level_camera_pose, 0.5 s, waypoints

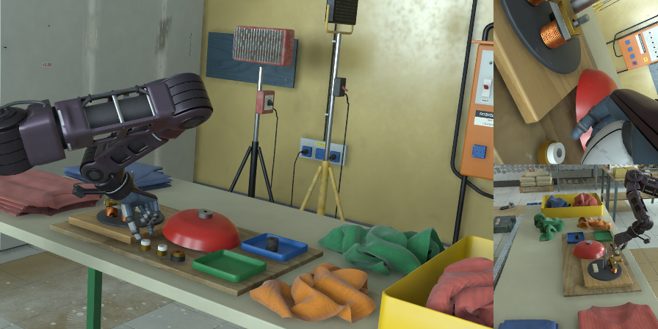R -190 455 1388, 35 93 -12, 42 -4 91, 20, tips 13 17 105, 12 62 105, 6 36 62, -8 34 55, -17 33 50. Base. Camera 505, 2 20 98, 100 -7 0
R452614597535593488542496591020t500500500i500500500m500500500r500500500l500500500 B500500500

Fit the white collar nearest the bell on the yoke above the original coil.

R453617597536593487542496591010t500507500i500492500
